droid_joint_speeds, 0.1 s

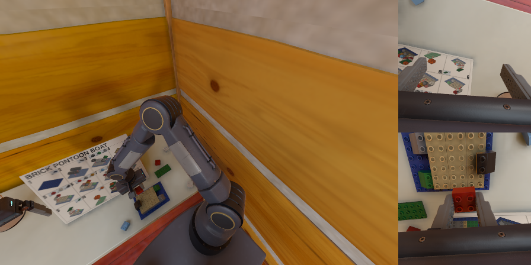R joints -23 53 7 101 -36 42 63, 420 5 835, 0 0 -100, 7 100 0, 30. L joints -11 16 -18 96 -16 68 0, 441 299 1031, 0 0 -100, 0 100 0, 110. Torso joints 510. Base. Camera 31 -53 1524, 50 -46 -73, -68 -74 0

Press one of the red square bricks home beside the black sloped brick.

[-0.12, 0.18, -0.06, -0.03, 0.00, -0.16, 0.20, 0.99, 0.00, 0.00, 0.00, 0.00, 0.00, 0.00, 0.00, 0.00, 0.000, 0.000, 0.000, 0.00]
